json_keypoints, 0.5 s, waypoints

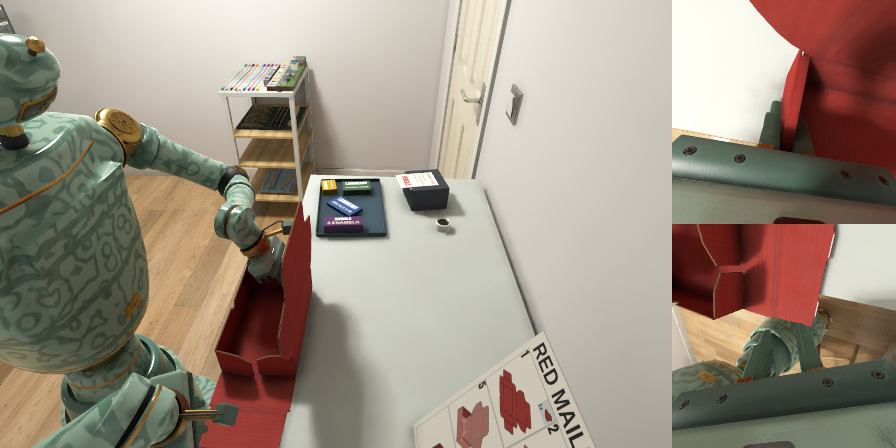R 408 -253 925, -3 46 -89, 33 -84 -44, 27. L 484 115 860, 52 1 -86, 2 -100 0, 9. Base. Camera 678 -559 1552, -10 80 -60, 99 10 -3
{"right": {"points": [411.6, -307.5, 1031.4, 400.2, -232.9, 935.1, 415.6, -272.3, 914.3]}, "left": {"points": [422.3, 113.9, 962.8, 484.4, 100.1, 860.0, 484.0, 129.3, 859.9]}, "base": [0.0, 0.0, 0.000]}

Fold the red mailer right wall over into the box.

{"right": {"points": [407.1, -375.0, 944.3, 405.8, -283.6, 864.9, 406.1, -307.7, 843.7]}, "left": {"points": [424.4, 115.3, 951.8, 487.7, 103.4, 849.6, 487.2, 130.6, 849.7]}}
